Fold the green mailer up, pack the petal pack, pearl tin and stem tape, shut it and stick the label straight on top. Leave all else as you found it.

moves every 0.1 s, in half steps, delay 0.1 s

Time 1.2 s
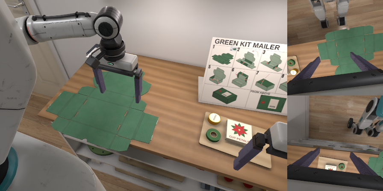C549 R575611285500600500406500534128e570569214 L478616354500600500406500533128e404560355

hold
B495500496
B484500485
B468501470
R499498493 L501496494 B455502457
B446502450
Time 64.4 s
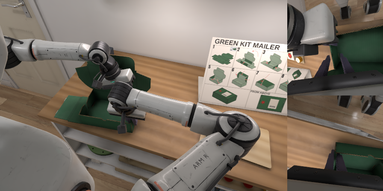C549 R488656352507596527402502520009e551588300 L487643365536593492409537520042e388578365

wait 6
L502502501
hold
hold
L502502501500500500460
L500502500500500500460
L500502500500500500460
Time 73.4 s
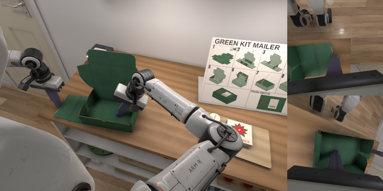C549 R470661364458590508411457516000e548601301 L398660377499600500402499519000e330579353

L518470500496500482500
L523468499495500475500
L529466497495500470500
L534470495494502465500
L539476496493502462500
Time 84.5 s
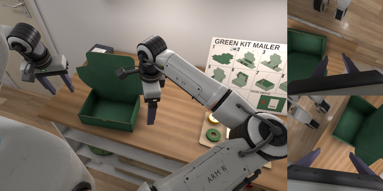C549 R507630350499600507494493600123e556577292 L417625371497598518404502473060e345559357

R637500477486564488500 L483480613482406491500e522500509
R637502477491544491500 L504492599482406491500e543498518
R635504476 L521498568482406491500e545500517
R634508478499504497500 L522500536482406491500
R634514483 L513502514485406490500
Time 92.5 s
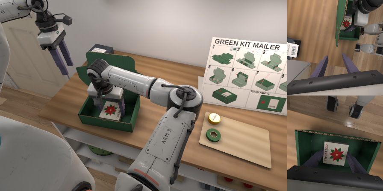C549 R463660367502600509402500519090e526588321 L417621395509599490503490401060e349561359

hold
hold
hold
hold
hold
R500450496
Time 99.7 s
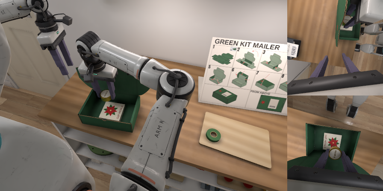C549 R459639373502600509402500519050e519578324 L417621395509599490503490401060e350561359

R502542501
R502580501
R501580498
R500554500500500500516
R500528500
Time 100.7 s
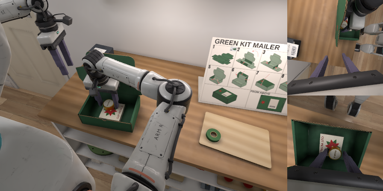C549 R459655373502600508402500519066e519586325 L417621395509599490503490401060e350561359

hold
R500454496
R502410488500500500518
R518406483
R541428479
R575458474500504500500
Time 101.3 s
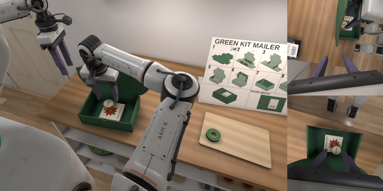C549 R462639371502600509402500519074e522578323 L416620395509599490503490401060e350561359

R604484467500506500500
R622498463497508501500
R629502462497508501500
R632504461498506499500e583502415
R632502461498506499500
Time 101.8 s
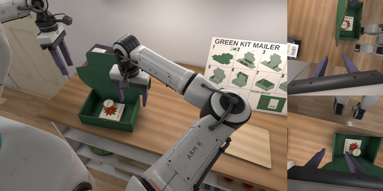C549 R492636361501600509403499525084e544577308 L417621395509599490503490401060e350561359

R630500460498508499500
R630502460498508499500
R631502463499508497500
R631504463499508497500
R632510461498506499500
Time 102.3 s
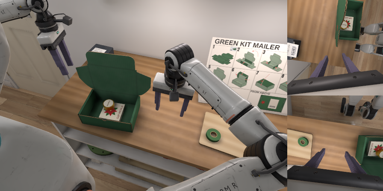C549 R528636351502600509405500531084e561579282 L417621395509599490503490401060e349561359

R632516461500506500500e520506424
R629522462501506498500e514506431
R621524464499504497500e509506441
R600522469
R575516479
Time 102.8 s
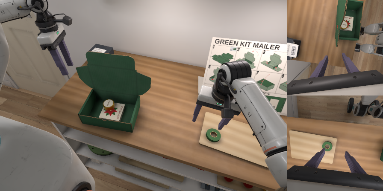C549 R563641340503600508407500536084e566582262 L417621395509599490503490401060e349561359

R541510488
hold
R502500501
hold
R500506500
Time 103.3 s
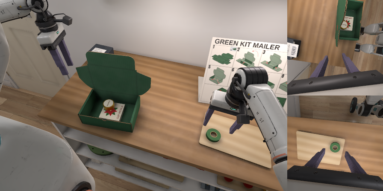C549 R570643338503600508407500536084e567583258 L417621395509599490503490401060e349561359

R503538499
R505572498
R505574498
R503556499502502501460
R500530500502502501460
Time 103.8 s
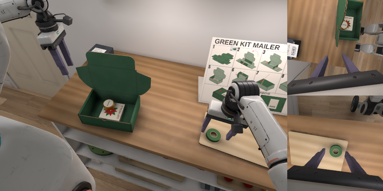C549 R571656338503600508407500536084e567585258 L417621395509599490503490401060e350561359

R500510500500500500460
R500500500500500500460
R500500500500500500460
R500500500500500500490
R499500502500500500490
R499500502500500500490
R500500500
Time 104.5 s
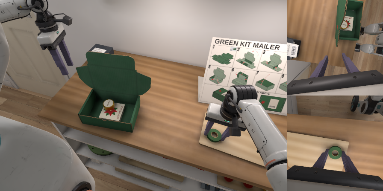C549 R571659338503600508407500536054e567586258 L417621395509599490503490401060e350561359

hold
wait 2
R497456501
R493416501
R473414504500498500500
R447434510
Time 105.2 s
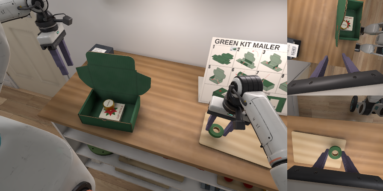C549 R570647338503600508407500536054e567585257 L417620395509599490503490401060e350561359

R411452518500496500500e496480529
R381466523500494500500
R369476525500492500500
R366484526499492502500
R363490527499492502500
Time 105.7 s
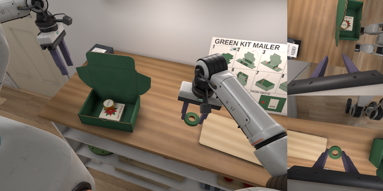C549 R541637344504600509405501531054e566580266 L417621395509599490503490401060e350561359

R363494527499492502500
R364498525499492502500e468490587
R364500525501492503500e457486590
R363502527501492503500e446488594
R365504528499492502500
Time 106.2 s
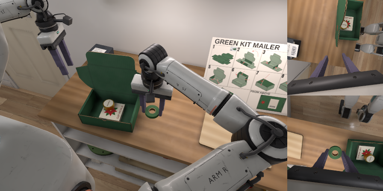C549 R504636351503600508403501524054e557578290 L417621395509599490503490401060e349561359

R367506529500492500500
R371510529502494501500 L500500500
R396514526
R424516523
R461510513
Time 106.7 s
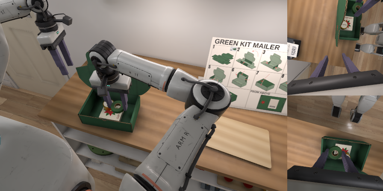C549 R471638358502600508402501520054e536577314 L416621396509599490503490401060e350561359

R488504505
hold
hold
hold
hold
R500542500
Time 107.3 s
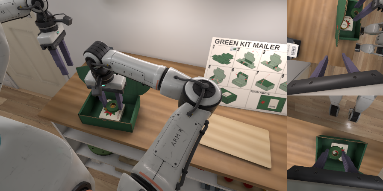C549 R468639359502600509402500520054e532578317 L417621395509599490503490401060e350561359

R500580500
R500580500
R500554500500500500516
R500528500
hold
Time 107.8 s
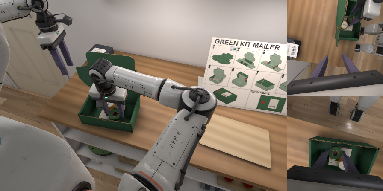C549 R468655359502600508402500520054e532585318 L417621395509599490503490401060e349561359

hold
hold
hold
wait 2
R501454494 L517500489507500499500
R503412490500500500490 L533500481513500498500
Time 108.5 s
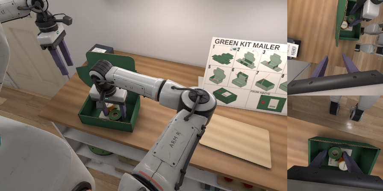C549 R468655359502600508402500520070e532586317 L417621395509599491503491401060e349561359

R515400488 L526498485
R538414488499506502500
R570434492497538505500
R599450493494574506500e554476449
R616458494492592507500e556478441
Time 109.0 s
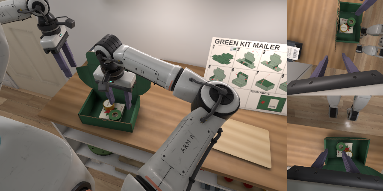C549 R479632357501600507408498539060e539575312 L421621393510599496503496400060e350560359

R621460498491594509500e553482438
R611466509491594509500e541492449
R594472527491594509500e519492474
R573480559492594507500
R550486581494594508500
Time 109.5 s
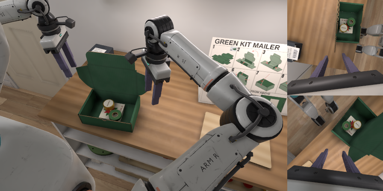C549 R509622360495600500474498596060e551571298 L421621393510599496503495400060e350560359

R521494575494594506500
R500498556494586506500
R493500530496552503500
R496502512500518500500
hold
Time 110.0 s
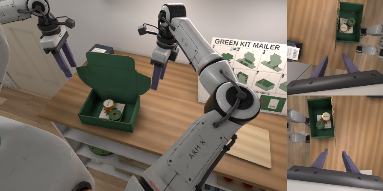C549 R512621375489599500541505591060e544570306 L421621393510599496503495400060e350560359

R500500500
hold
hold
R449498516497544501497 L553498494499456502500
R401498529496588500486 L604498487496412503486e582472512
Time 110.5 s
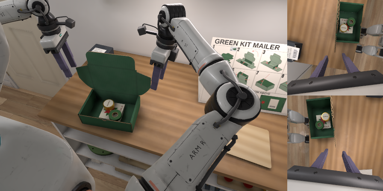C549 R511621375489599501545504589060e545570306 L422621393510599496508495400060e350560359

R403500521491604500500 L601498481494394503500e580468506
R430498504490608502480 L566498478492390502480e550476499
R462496487489610503500 L529498475491390500500e517476493
R485500476489610503500 L505500473489390499500e493474487
R488500476489610508500 L503500472488392498500
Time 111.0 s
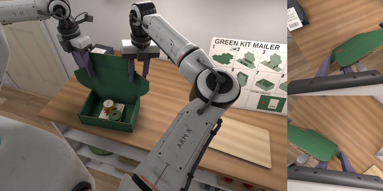C549 R492620377490600502599509510040e536567312 L441620387510600498588491453040e365553360

R483498477490604510500 L507498474487398495500
R474498489493572514500 L518498478489428492500
R466498496496534516500 L530498482491464486500
R463498501500512513500 L534498487493488487500
R469498504500504509500 L529498493497496489500
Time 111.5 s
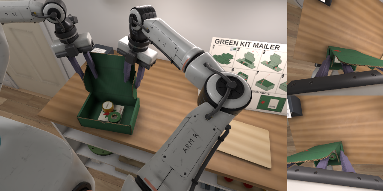C549 R486620373482598504584518448040e540566309 L445620381518598497597482517040e362549358

R480498503501498507500 L520498497499500493500
R496500500501492503500 L505498498501508498500
R520502488506458494500e510498490 L477500497509544505500
R549502476513418484500e519496481 L446502496518582509500
R568504470515396481500 L425504496519604510500
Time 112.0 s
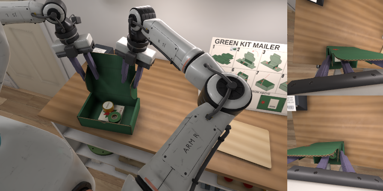C549 R487620372482598503593519467040e540567309 L444620380518598496598482495040e362550358

R571504468513392484500 L422504497517610511500
R570504471510390490500 L425504501514608507500e447516492
R566502478510390494500 L432502505512608502500e445518489
R558502501511390497500 L448500525510610498500e462526496
R549502528511390497510 L467502546510610498510e486530506
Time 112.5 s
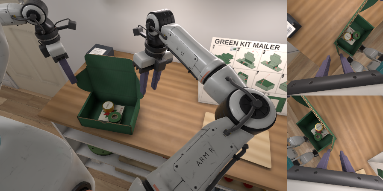C549 R505621365490599502576507565040e549569301 L425620380510599499546494411040e348555356

R523504542511390497500 L495504547510610498500e511520513
R491504538511394497500 L521506534512606499500
R464506533509420496500 L545508517508580502500
R447510531505454496500 L560510507505546503500
R443510517501480498500 L560508493502520501500
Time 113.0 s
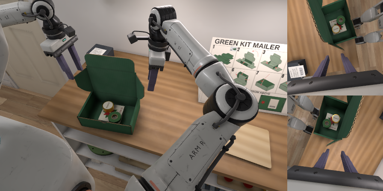C549 R504622375490599502498498600050e544572306 L429622389509600498461501408050e352560360

R444504502 L553504481501506498500
R448498495503500504500 L546500477500500496500
R456498497502500505500 L538498479499500493500
R473500499 L524500488
hold
